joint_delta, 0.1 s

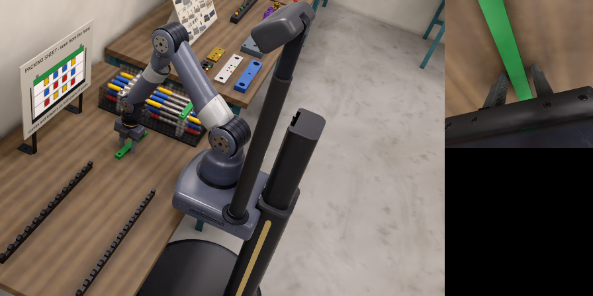R joints 11 56 98 0 25 84, 459 -74 814, 0 0 -100, -100 8 0, 40. Torso joints 573. Base. Camera -186 1260 2137, 16 -75 -64, -91 -36 21

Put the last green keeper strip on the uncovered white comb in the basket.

R499500498499502501460 B500500500
